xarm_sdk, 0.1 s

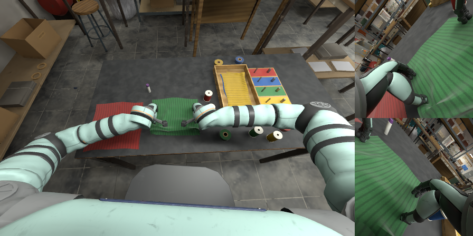R 439 -63 15, 0 0 -100, 100 6 0, 53, tips 12 6 104, 18 72 105, 3 72 105. L 427 133 15, 0 0 -100, -100 -6 0, 53, tips 13 -6 104, 18 -72 106, 3 -72 105. Base. Camera 141 4 583, 44 3 -90, 5 -100 -1
right.set_servo_cartesian([439.4, -62.8, 15.0, 179.8, -0.1, 93.6])
right.set_gripper_position(564)
right.move_thumb(12.4, 6.1, 104.2)
right.move_index(17.9, 72.1, 105.4)
right.move_middle(3.2, 72.2, 105.3)
left.set_servo_cartesian([427.2, 133.4, 14.9, 179.9, 0.0, -86.7])
left.set_gripper_position(558)
left.move_thumb(12.8, -6.4, 104.0)
left.move_index(17.6, -71.9, 105.5)
left.move_middle(3.5, -71.9, 105.3)
base.move(0.0, 0.0, 0.0)

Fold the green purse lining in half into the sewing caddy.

right.set_servo_cartesian([439.3, -62.8, 11.8, 179.8, -0.1, 93.6])
right.set_gripper_position(566)
right.move_thumb(12.2, 6.2, 104.2)
right.move_index(17.9, 72.2, 105.3)
right.move_middle(2.9, 71.9, 105.2)
left.set_servo_cartesian([426.8, 133.4, 11.1, 179.9, -0.1, -86.7])
left.set_gripper_position(565)
left.move_thumb(13.2, -5.5, 104.2)
left.move_index(17.2, -72.3, 104.9)
left.move_middle(4.1, -72.1, 105.1)
